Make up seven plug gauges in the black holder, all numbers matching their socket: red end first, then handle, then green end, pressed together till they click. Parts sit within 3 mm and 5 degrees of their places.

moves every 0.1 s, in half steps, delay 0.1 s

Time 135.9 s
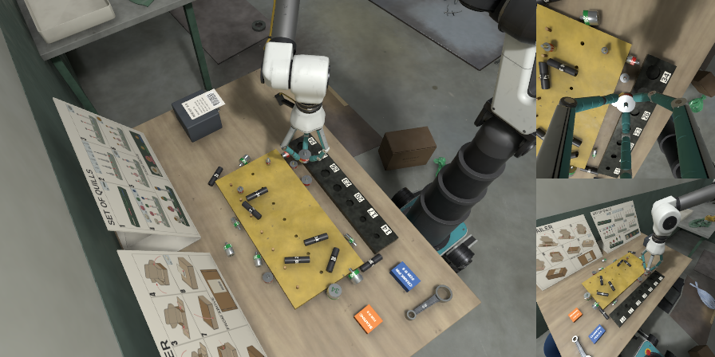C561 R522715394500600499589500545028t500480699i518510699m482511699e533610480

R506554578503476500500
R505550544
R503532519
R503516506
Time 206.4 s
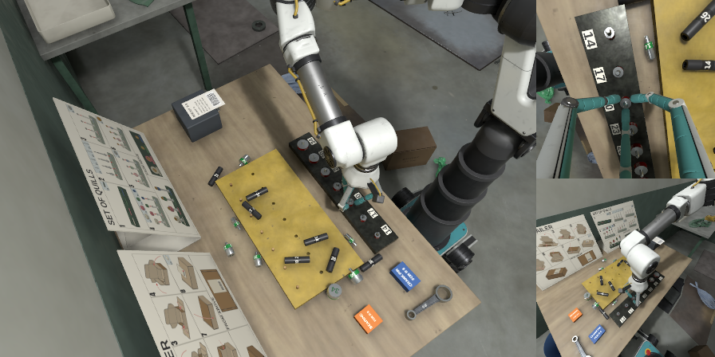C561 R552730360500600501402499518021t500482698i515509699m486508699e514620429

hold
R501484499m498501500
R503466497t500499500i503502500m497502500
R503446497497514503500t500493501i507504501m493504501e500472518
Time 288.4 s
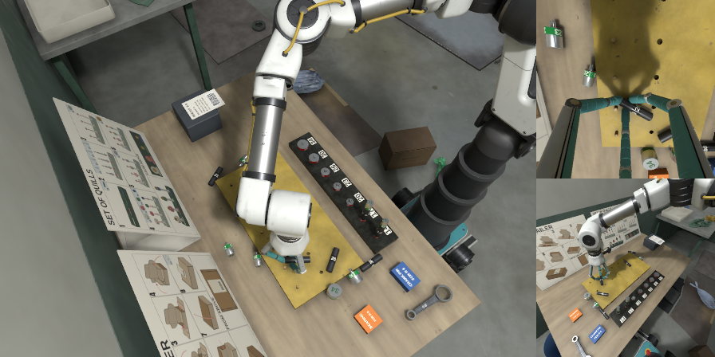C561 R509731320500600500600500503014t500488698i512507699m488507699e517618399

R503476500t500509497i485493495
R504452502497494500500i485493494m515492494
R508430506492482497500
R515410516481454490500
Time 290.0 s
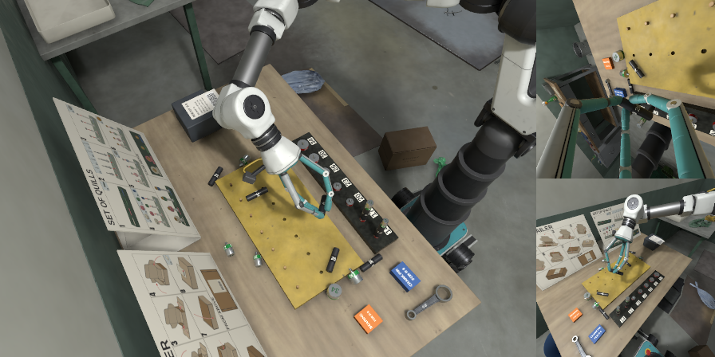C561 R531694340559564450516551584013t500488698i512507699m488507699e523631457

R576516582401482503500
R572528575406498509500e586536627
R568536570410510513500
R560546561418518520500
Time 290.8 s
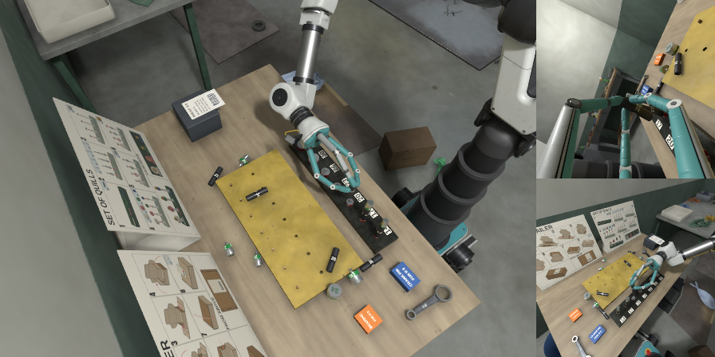C561 R550703358549510413503599512013t500489698i511507699m488507699e546644487

R523558517480510510500m517494493
R512536508491506505500
hold
hold
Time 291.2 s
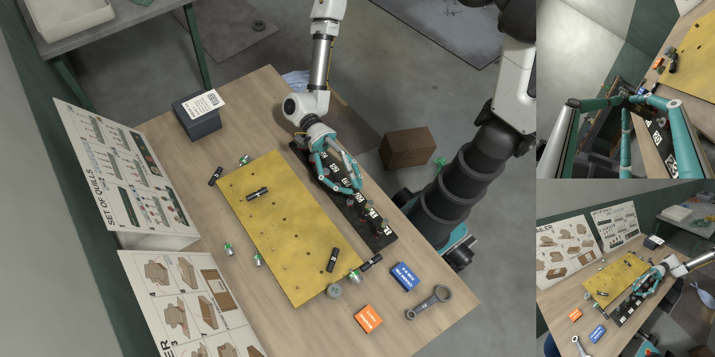C561 R552711360545504411499600504013t500489698i511507699m488507699e549649487

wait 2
R503500500
R503504500499500501500
R503508500497500503500
R503512500
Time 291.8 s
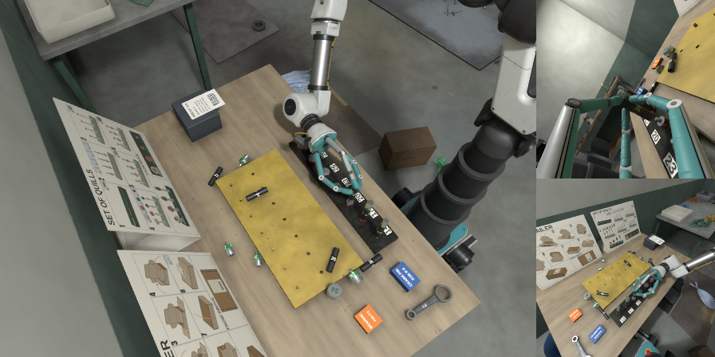C561 R552711360545504411499600503013t500489698i511507699m488507699e549649487

R501512499497500503500
R501514499
R501514499t500507498i483495494m517494494
R503514500
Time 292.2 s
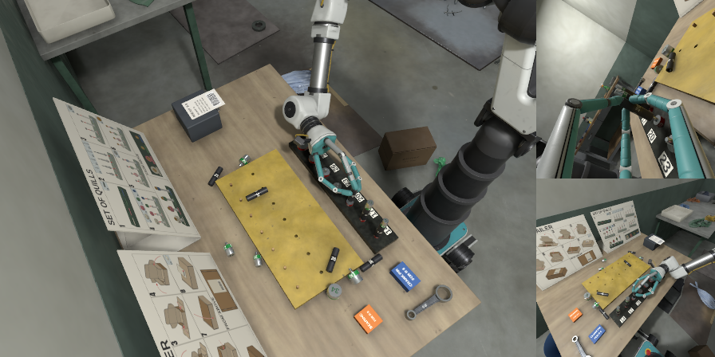C561 R552714360544503410497600502013t500489698i511507699m488507699e549651486

R504512499
R504512499
R504514499
R503514500
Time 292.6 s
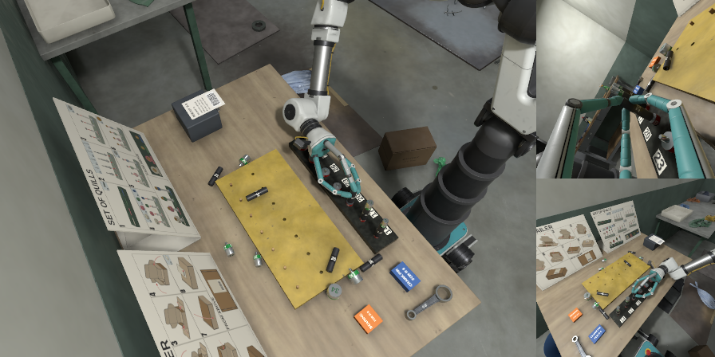C561 R552716360544503410497600502013t500489698i511508699m488508699e550653485

R503514500
R503516500
R503520500
R501522501
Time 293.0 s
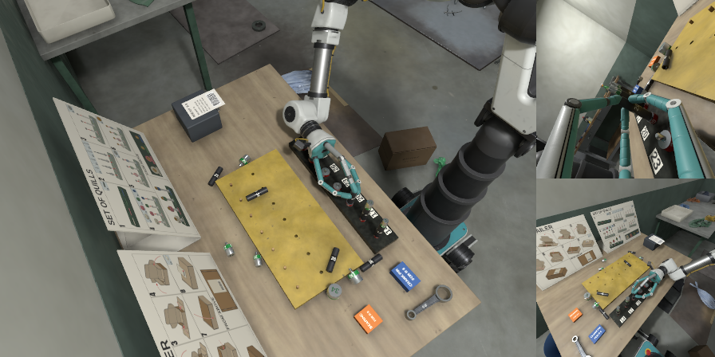C561 R552718360545502411497600501014t500485699i511505699m488505699e550655484

R501524501
R501526501e498506491
R501498499500500500500
R501494501503500500500t500516495i486497495m514497495
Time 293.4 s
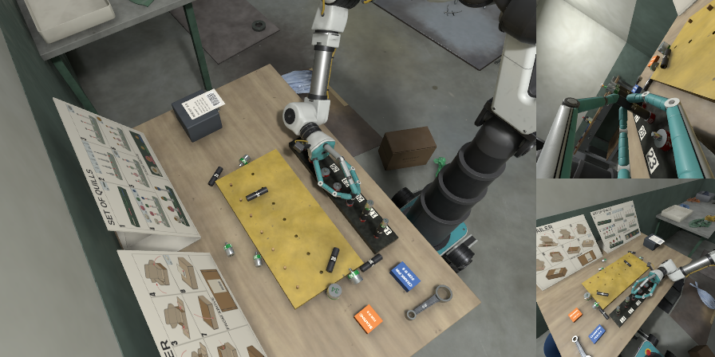C561 R552719360545501411498600500016t500481700i511501698m488501698e550656483

hold
R501500501t500513496i486495494m515495494
hold
hold
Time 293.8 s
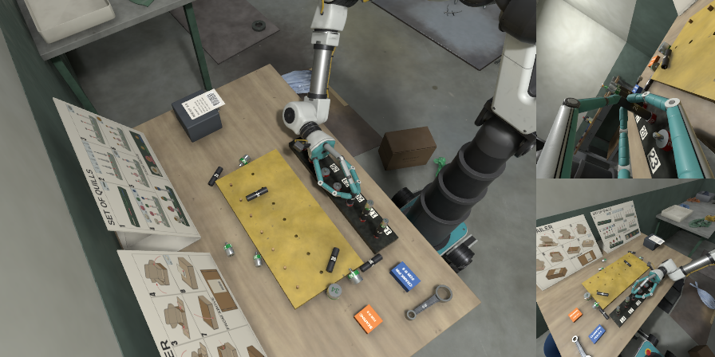C561 R552718360545502411498600501014t500484699i512503698m488503698e549654484

R503500500504500502500t500511497i486495495m514495495
R504498502t500505499i494498498m506498498
Rt500499500i501500500m499500500
R501498501i501501500m499500500
Rt500498500i501501500m499501500
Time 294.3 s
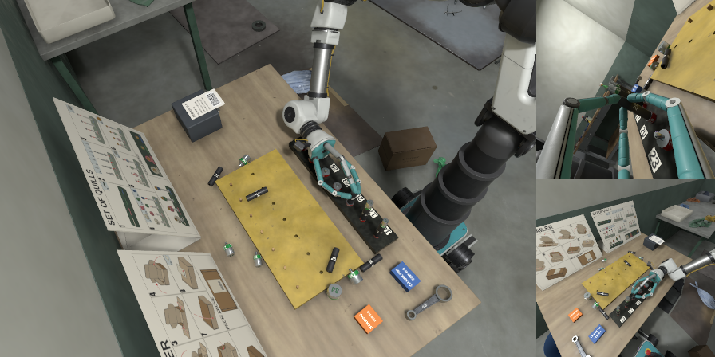C561 R552718360545503411497600502017t500482699i513503699m486503699e549654484

Rt500498500i501501500m499501500
Rt500497500i503502500m497502500
Rt500495500i505505500m496505500
Rt500497500i504505500m496506500
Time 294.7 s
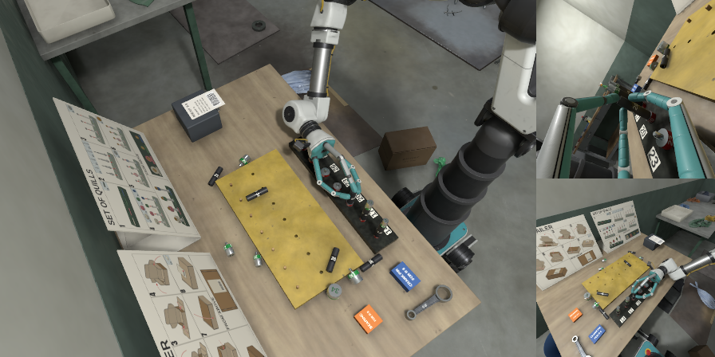C561 R552718360545503411497600502024t500479699i516506699m484505699e549653484

Rt500499500i502505501m498505501
R503492500t500501500
R503480503
R501466504
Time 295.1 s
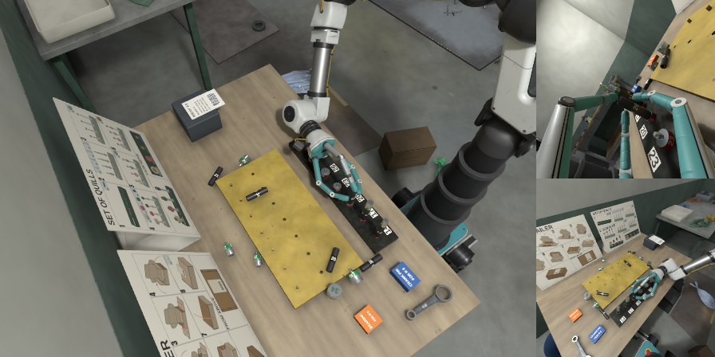C561 R552717360545503411497600502030t500478699i518511700m481510700e549653485

R500452506
R491442502500500503500t500495500i505503500m495503500
R476436494504498507500
R452444473510494523500
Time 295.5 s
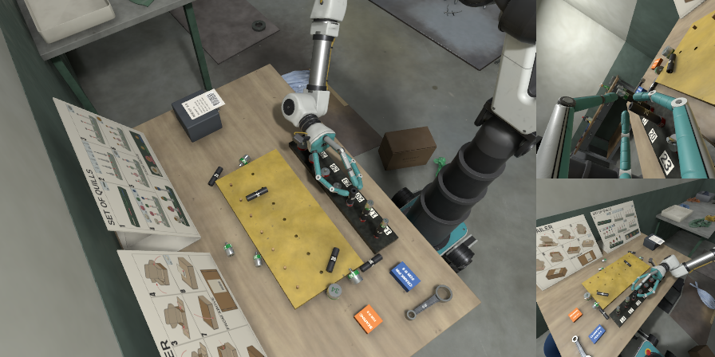C561 R550709361545504411496600503038t500474699i522513700m478512700e549647487

R424458448522486545500
R402472427532478565500
R393482416540470577500
R393486413542462583500
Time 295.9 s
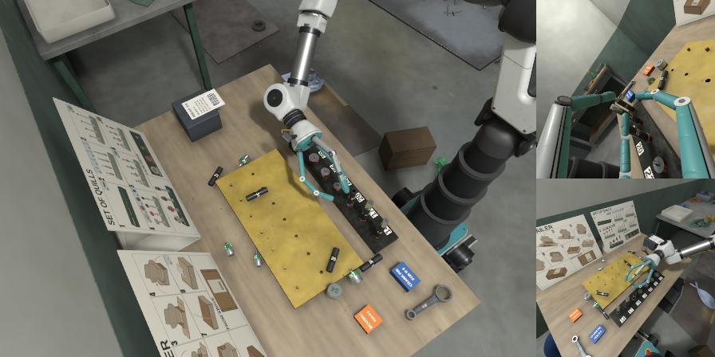C561 R537706352549530418467593514041t500473699i523514700m476513700e541643482

R394490412545454583500
R396494411546448582500
R395498409549442579500e400454319
R395504409551436575500e408444292
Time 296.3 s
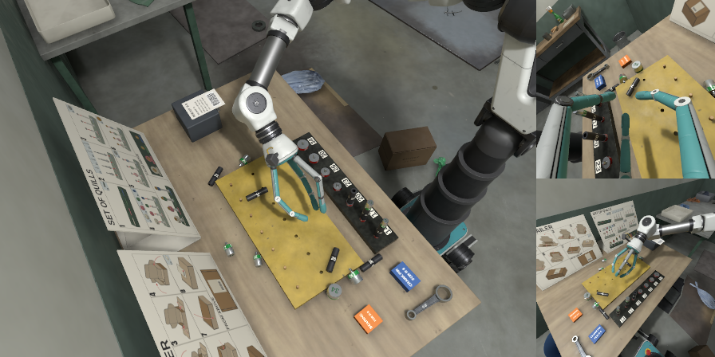C561 R520708339546568443426565518041t500473699i523514700m476513700e526640459

R396510408554432570500
R400520409556428563500
R409532413555426555500
R422546422551434545500
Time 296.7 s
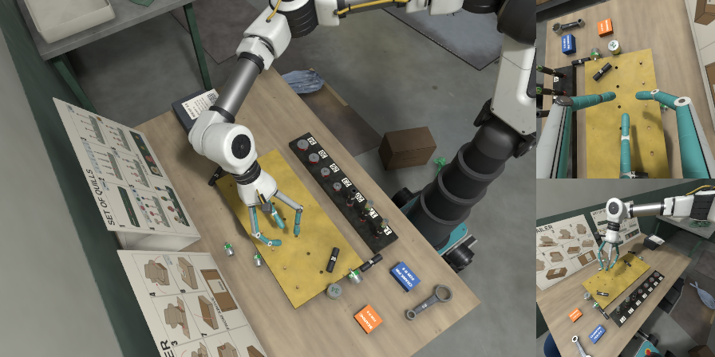C561 R503713328532593482405532499041t500473699i523514700m476513700e516631421

R438560437543446534500
R456564456530464521500
R475560475518478514500
R488548489
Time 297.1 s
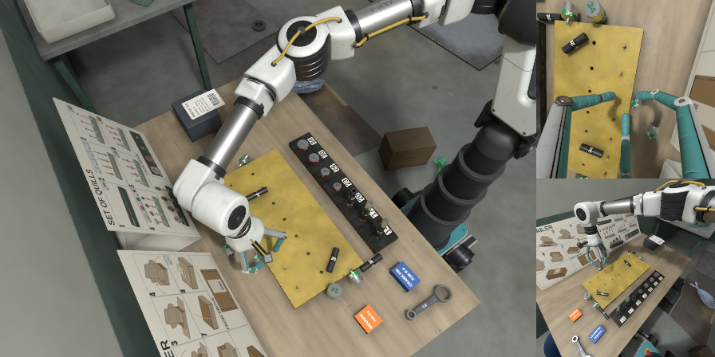C561 R493723321520598507404521481041t500473699i523514700m476513700e521631392

hold
R500514500501498501500
hold
hold
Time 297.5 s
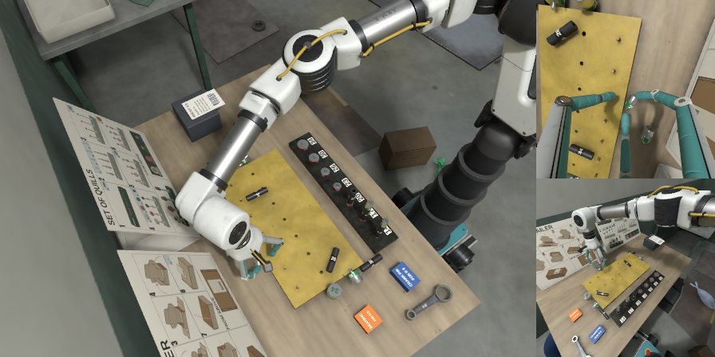C561 R491727320518598509404520479041t500473699i523514700m476513700e522633389

R506498500
R506500500
R506512500
R506526500500502503500
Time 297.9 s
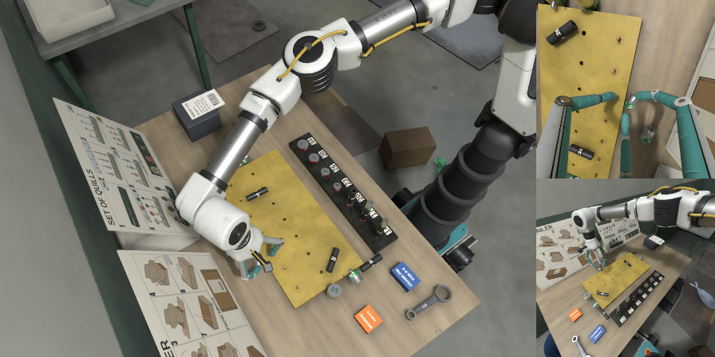C561 R492728320518598509404520479041t500473699i523514700m476513700e522633389

R506530500
R506522500
hold
R503504500
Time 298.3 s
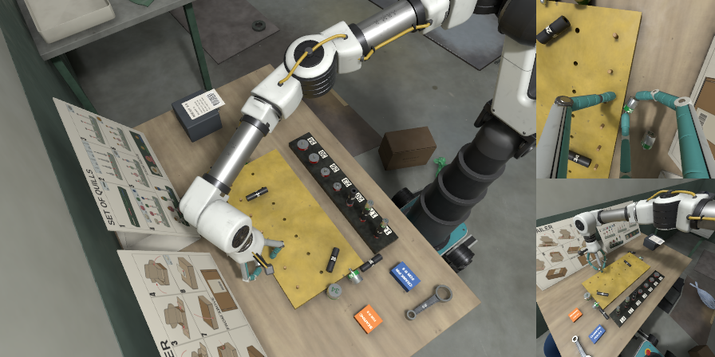C561 R492732320517598509404519479041t500473699i523514700m476513700e523635388

hold
R503500500t500505500i495497500m505498500
hold
Rt500505500i495497500
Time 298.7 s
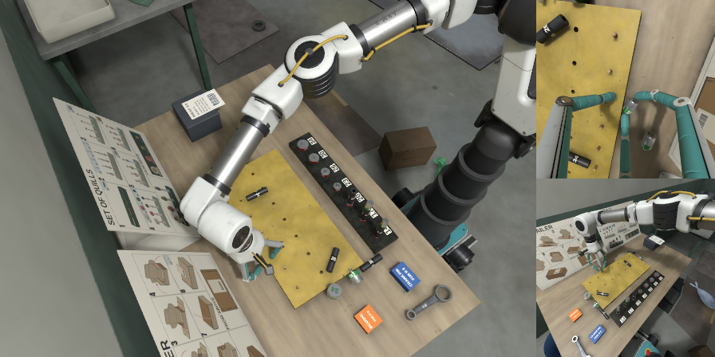C561 R492732320517598509404519479034t500477699i520511700m478511700e523635388

Rt500505500i495497500m505498500
Ri499500500m505498500
Rm506498499
Rt500502499i494497498
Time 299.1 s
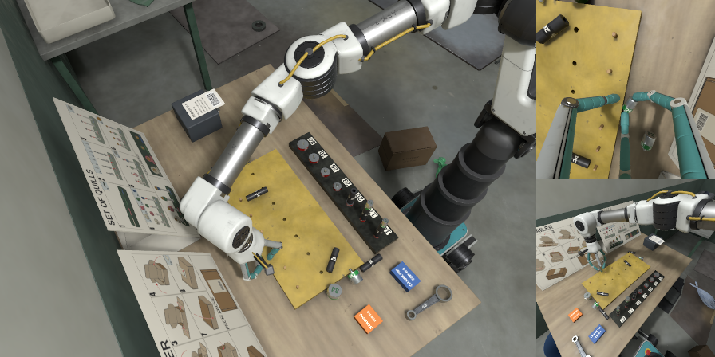C561 R492732320517598509404519479029t500482699i520511700m480510700e523635388

Rt500505498i488494496m510496497
Rt500507497i486493495m511495496
Rt500505498i487494496
Rt500502500
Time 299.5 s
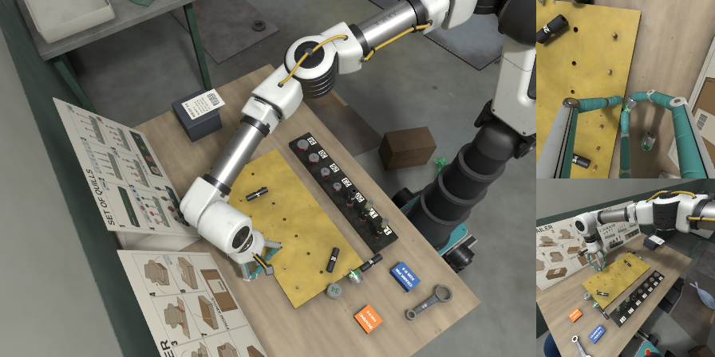C561 R492732320517598509404519479022t500489696i519507699m481509699e523635388

hold
hold
R504480502
R505462503500502500500
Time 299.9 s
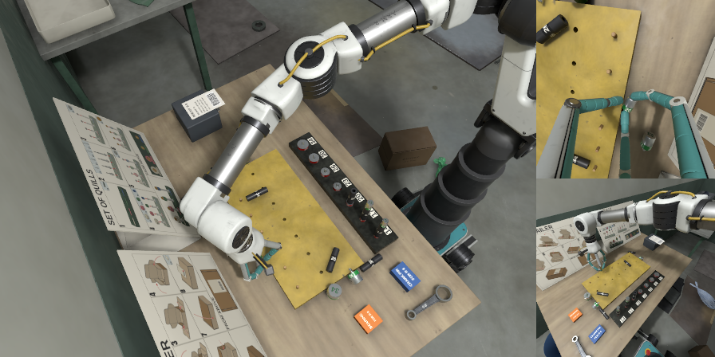C561 R492732320517598509404519479022t500489697i519506699m481509699e523635388

R509438508500510500500
R519428518500524500500
R543440545499548501500m511497497
R570460575499570501500t500494502i497504500m505502500
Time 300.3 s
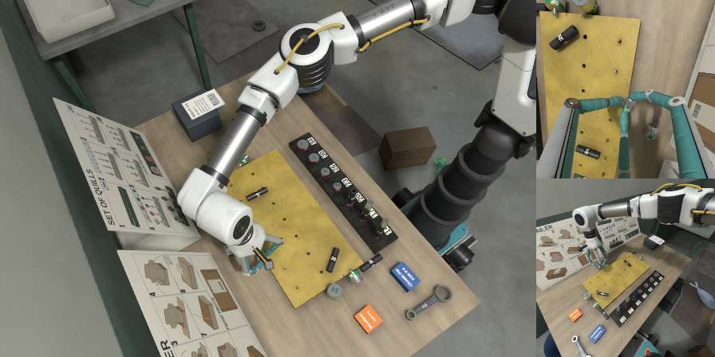C561 R494723323517598507402518490021t500489697i518505699m480508699e519630396

R586482593500582500500i497505501m506502501
R586496590500580497500i496505501m507502501
R566516565500560497500i494502500m508499500e494502602
R542530538500538497500m508499498
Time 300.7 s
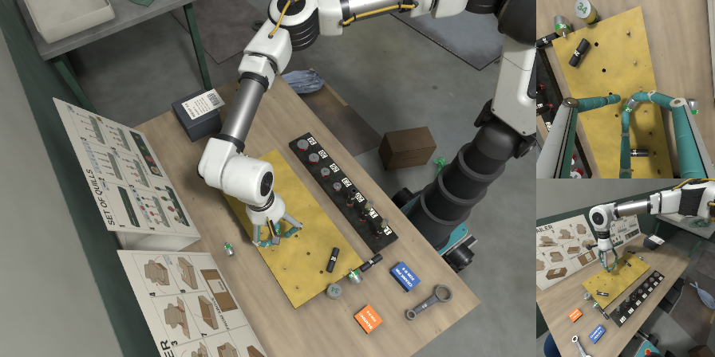C561 R506721336518598499406518530028t500483699i520512701m481511701e515628420

R522534515i492499498m508498498
R511530506i491498497m509498497
R504522502i490497497m509498497
R503514500i490497497
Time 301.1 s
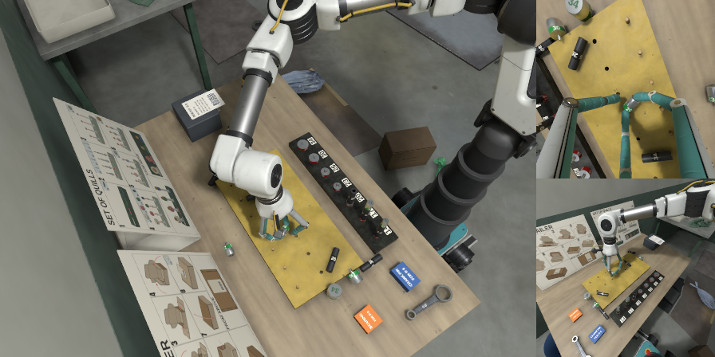C561 R509727338519598498409518538027t500483699i519512701m482510701e516630423

R503508500i489496496m510498496
R503502500500500500500i488496496
Ri487496496m511498497
hold
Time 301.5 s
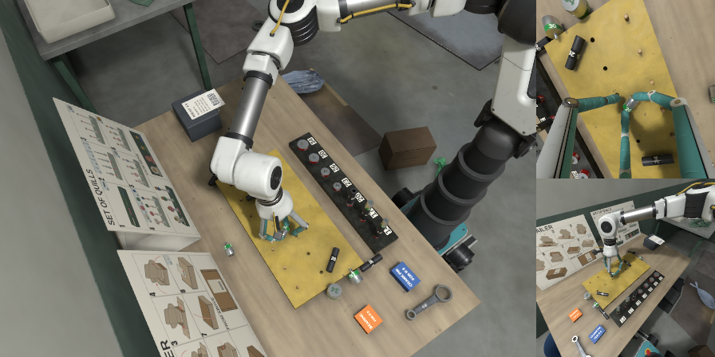C561 R509728338519598498409519538026t500483699i519510700m482509700e516631422

Ri486497496m512498497
Ri485497496m513498497
Rt500493500i491500496m507501497
Rt500489500i496503497m502504498
Ri497504497m501505498
